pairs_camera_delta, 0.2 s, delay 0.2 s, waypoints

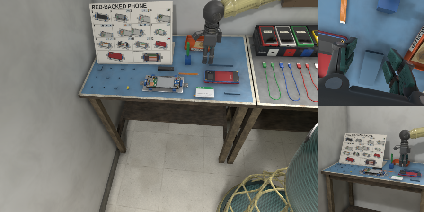R 245 -251 1032, 10 58 81, 20 -81 55, 67. Base. Camera 1585, -9 -59 -81

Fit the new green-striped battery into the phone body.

position x=-20 y=+82 z=-57 rotation rx=-0.3 ry=+1.6 rz=+1.5 grip=+3 | base forward=+0 left=+0 turn_left=+0.0
